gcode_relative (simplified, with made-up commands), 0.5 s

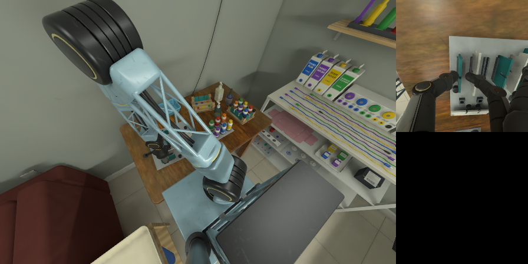R 444 143 102, 11 -1 -99, 99 -13 11, 14, tips 0 -20 176, 30 125 157, 0 18 178, -30 125 157. Camera -1 163 948, 47 -32 -82, -56 -83 0

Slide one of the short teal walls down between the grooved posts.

G91 G1 X-1.2 Y-0.2 Z-26.2 A0.0 B0.0 C0.0 S13.7
